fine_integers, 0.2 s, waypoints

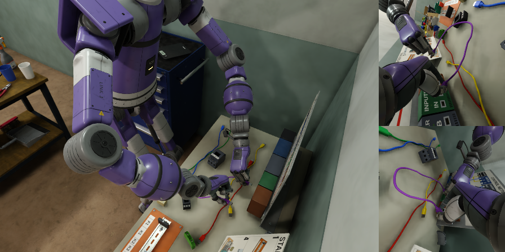R 471 -165 761, 58 2 -82, 1 100 3, 1, tips 15 36 124, 16 59 125, 6 45 63, -11 43 56. L 500 -38 737, 57 -2 -82, 0 100 -3, 1, tips 15 -36 124, 16 -59 125, 7 -45 63, -10 -43 56. Base. Camera 562 -591 1526, -36 62 -70, 85 52 2
47115,-16531,76118,180,25240,315,109,1519,3558,12374,1583,5856,12503,613,4479,6303,-1068,4299,5566,50020,-3835,73728,-110,25291,-363,78,1536,-3625,12362,1574,-5917,12473,660,-4489,6273,-1002,-4318,5599,0,0,0

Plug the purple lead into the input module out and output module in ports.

47017,-16437,76113,179,25272,312,0,1621,4839,11913,1778,4614,12023,601,4468,6342,-1071,4301,5559,51120,-3836,73228,-96,25294,-368,53,1706,-4899,11904,1758,-4722,12040,656,-4496,6274,-999,-4240,5560,-24,-7,2
